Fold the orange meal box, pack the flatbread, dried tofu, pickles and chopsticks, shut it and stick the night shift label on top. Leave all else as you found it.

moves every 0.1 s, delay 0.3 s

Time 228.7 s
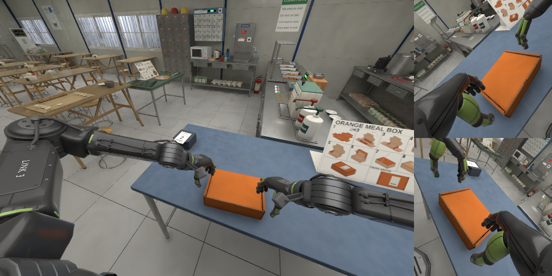C537 R554617313489599497482501598071t515503625i521588625m504590625r488589622l473590609e626549248 L497617340511599496435504424057t515490624i521419625m504418625r488419621l472418609e403548314

R527499491501503497500t500503500i500495500m500495500r500495500l499503498 L464496549508493498500t500497500r500502500e493500493
R528499492500503498500t500504500i500495500m500495500r500495500l499503498 L464496549508493499500t500500499i500501500m500501500
R528499492500503498500t500504500i500495500m500495500r500495500l499503498 L465496550507493499500t501493498i500504499m500502499
R528499492501503497500t500504500i500495500m500495500r500495500l499508498 L464496550507493498500t500497500i500501500m500501500
R527499492500503497500t500504500i500495500m500495500r500495500e503500478 L464497549508493498500t500494499i500504499m500502499
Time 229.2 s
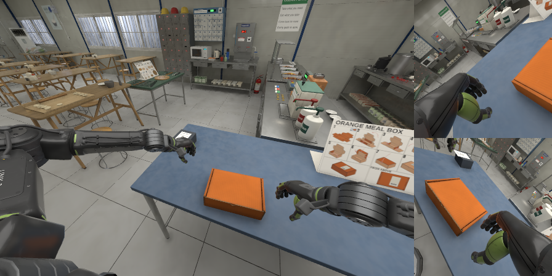C537 R570616309494600498488501599058t515508625i521580625m504582625r488581622l474583611e630550234 L477616369514598511446517417033t515478624i521431625m504430625r488431621l472429609e394549307

R527498492500503497500t500504500i500495500m500495500r500495500l499507498e502498479 L464497549508493498500t501488498i500506499m500504500
R525498492501502497500t500505500i500495500m500495500r500495500 L467497546507493499500t500502501i500498501m500500501
R516499495t500505500i500495500m500495500r500495500 L480497528i500496501m500499501
R506499498500501500500t500505500i500495500m500495500r500495500 L494498508502499500500
Rt500505500i500495500m500495500r500495500
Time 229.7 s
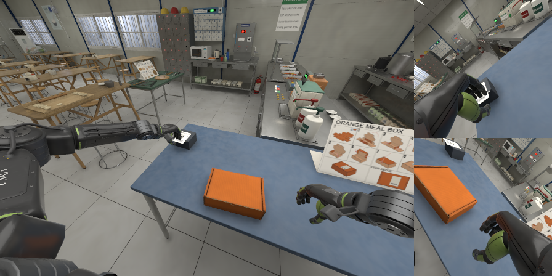C537 R585616305499600499494501600045t515514625i521572625m504574625r488573622l473590609e632550221 L457614398515595526458530414021t515470623i521435624m504433625r488431621l472429609e396550308

Rt500505500i500495500m500495500r500495500
R499499499t500505500i500495500m500495500r500495500 L500499499
Rt500505500i500495500m500495500r500495500
Rt500505500i500495500m500495500r500495500
Rt500506500i500494500m500495500r500495500
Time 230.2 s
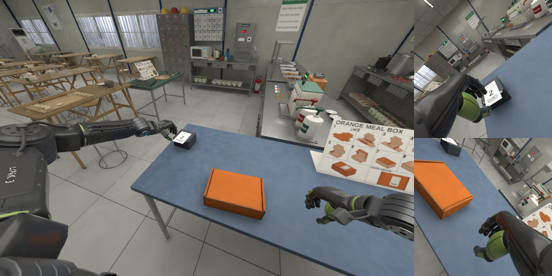C537 R589616304500600499496501600029t515521625i521564625m504567625r488565622l473590609e632551217 L452614405514594530461533414029t515475625i521432626m504432626r488431621l472429609e398550310

Rt500506500i500494500m500495500r500494500
Rt500505500i500494500m500495500r500494500
Rt500506500i500494500m500495500r500494500
Rt500505500m500495500r500495500
Rt500506500m500495500
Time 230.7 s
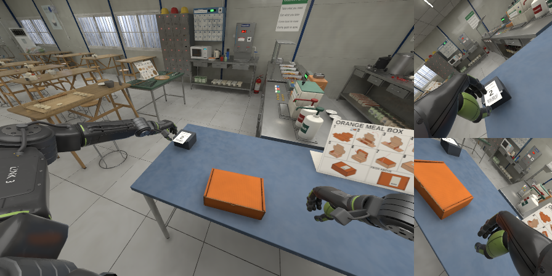C537 R589616304500600499496501600013t515529625i521556626m504559625r488558622l473590609e632551217 L452614405514594530461533414029t515475625i521431626m504432626r488431621l472429609e398550310

Rt500506500
Rt499506500 Le498508499
Rt499506500 L501499499e496516498
Rt500505498i500498499m500498499e500501501 Le496518497
Rt501508497i500495498 L500499498e498517498
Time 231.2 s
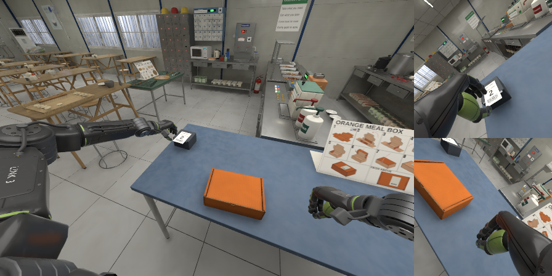C537 R589616304500600499496501600000t516537625i521550626m504551626r488551622l472590609e632551217 L452614405514594530461533414029t515475625i521431626m504432626r488431621l472429609e398550310

Rt501504498i500497499 L500499498e497517496
Ri500497499 L500499499500500499500e499516498
Le500517498
Le500518497
Le501518498
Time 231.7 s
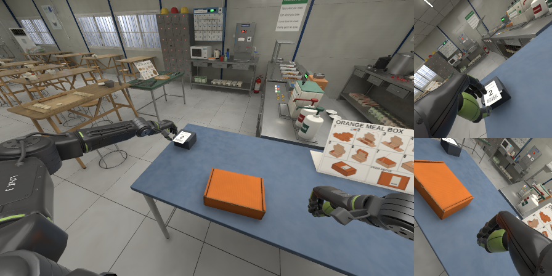C537 R589616304500600499496501600000t515541624i521551626m504550625r488551622l472590609e633551217 L452614405514594530461533414029t515475625i521431626m504432626r488431621l472429609e396559308

Le501518497
Le502519497
Le503517498
Le504518498
Le505520497
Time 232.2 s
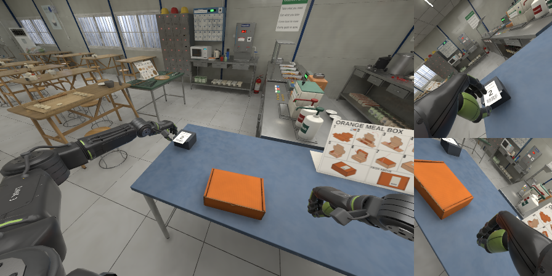C537 R589616304500600499496501600000t515541624i521551626m504550625r488551622l472590609e632551217 L452614405514594530461533414029t515475625i521431626m504432626r488431621l472429609e395569306

Le506521497
Le508521498
L500499498e509521498
Le510522497
Le512523498
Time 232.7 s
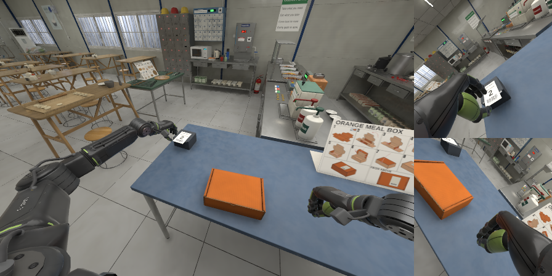C537 R589616304500600499496501600000t515541624i521551626m504550625r488551622l472590609e633551217 L452614405514594530461533414029t515475625i521431626m504432626r488431621l472429609e398579305

L499499499e515523499
Le517522499
Le519522499
Le521522500
L500499499
